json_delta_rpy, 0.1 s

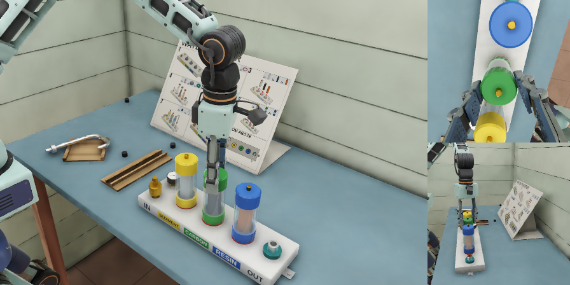R 355 -385 995, 1 0 -100, -91 -42 0, 52. Base. Camera -163 -768 1471, 68 52 -52, 63 -78 4

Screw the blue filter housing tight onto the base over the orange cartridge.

{"arm": {"rotation": {"roll": 0.0, "pitch": 0.0, "yaw": -11.3}, "grip": 0.29}}
